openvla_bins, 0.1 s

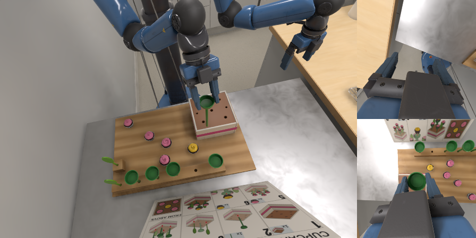R 83 -52 510, 27 79 55, -94 35 -4, 47. L 474 -234 698, 15 50 86, -92 38 -6, 94. Base. Camera 697, -15 -50 -86

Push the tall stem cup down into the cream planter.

133 114 137 128 128 128 119 128 128 128 128 128 128 255 128 128 128
